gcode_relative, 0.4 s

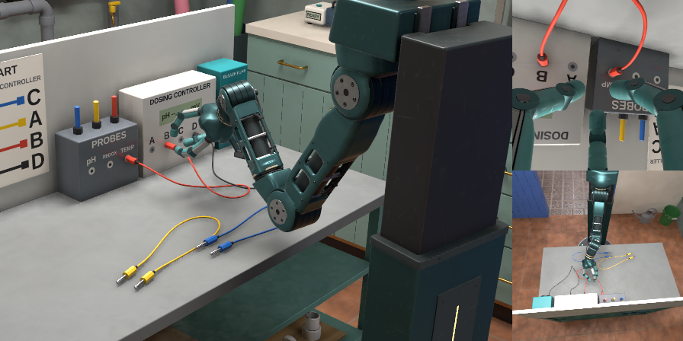R 626 25 129, 74 35 -57, -19 92 33, 30, tips 0 -24 153, 20 12 152, -20 12 152. Base. Camera -918 1075 849, 71 -59 -39, -62 -78 4

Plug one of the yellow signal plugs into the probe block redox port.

G91 G1 X-44.3 Y49.7 Z-8.0 A-4.3 B3.1 C14.7 S30.9
